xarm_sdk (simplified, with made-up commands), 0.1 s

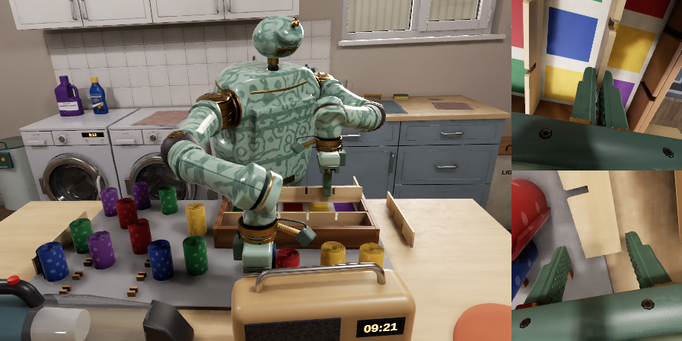R 594 -507 48, -1 -1 -100, 72 -69 0, 58. L 451 -152 89, 0 0 -100, -72 69 0, 4. Base. Camera 1014 -837 504, -73 58 -37, 63 77 -4
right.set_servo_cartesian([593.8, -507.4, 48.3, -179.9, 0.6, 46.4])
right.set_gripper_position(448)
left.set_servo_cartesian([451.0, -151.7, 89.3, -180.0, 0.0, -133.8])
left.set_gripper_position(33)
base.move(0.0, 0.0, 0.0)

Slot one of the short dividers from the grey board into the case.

right.set_servo_cartesian([594.6, -507.9, 41.7, -179.9, 0.6, 46.5])
left.set_servo_cartesian([451.7, -152.1, 82.0, -179.9, -0.1, -133.8])
left.set_gripper_position(1)
base.move(0.0, 0.1, 0.0)
